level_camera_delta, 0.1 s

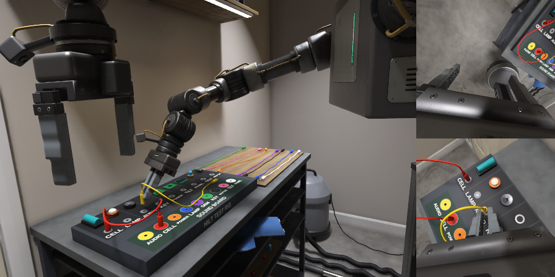R -184 279 685, -46 82 -34, -59 0 81, 11. L -138 80 320, 0 100 0, 25 0 97, 110. Base. Camera 364, -1 19 98, 100 5 0

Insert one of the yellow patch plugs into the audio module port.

R500501500500500500489 L500500500 B500500500
